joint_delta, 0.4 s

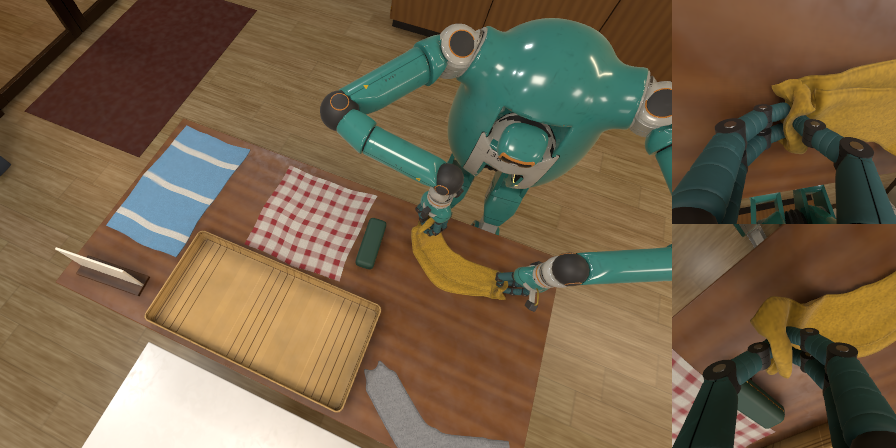R joints 77 59 -74 126 78 -83 25, 346 -141 876, 1 2 -100, 52 85 2, 0, tips 0 -12 146, 12 6 147, -12 6 147. L joints 70 55 -73 107 -97 67 -21, 407 115 818, -5 -25 -97, 8 -97 24, 0, tips 0 16 145, 12 -2 146, -12 -2 145. Torso joints 477. Base. Camera 896 -189 1878, -41 -17 -90, -39 92 0

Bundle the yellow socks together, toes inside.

R593342468350568384416499t500531481i500476487m500476487 L435536547467608431280499t500473486i500522488m500518490 B500500500
